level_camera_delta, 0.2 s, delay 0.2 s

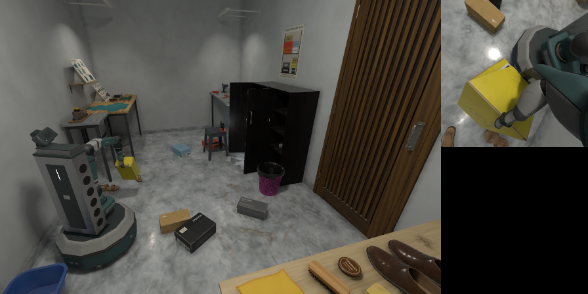R -939 923 1727, -14 82 56, 17 57 -80, 96, tips 16 -8 123, 21 112 120, 5 110 122. Base. Camera 1460, 0 41 91, 100 0 0

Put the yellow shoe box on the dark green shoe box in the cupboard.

R500499500501500500493t499525501i499465506m500484502 B507500498
